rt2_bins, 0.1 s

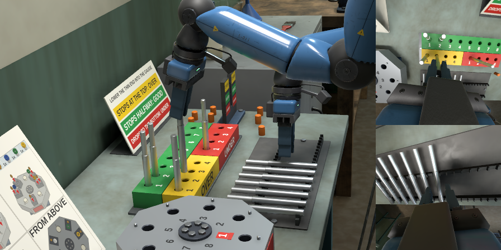R 318 -30 58, 2 19 -98, -10 -98 -20, 34. L 536 105 207, 26 -6 -96, -21 -98 0, 13. Base. Camera 219 1328 681, 22 -90 -37, -98 -21 -8

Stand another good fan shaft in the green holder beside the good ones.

0 128 129 121 128 128 128 187 128 128 128 128 128 128 233 128 128 128
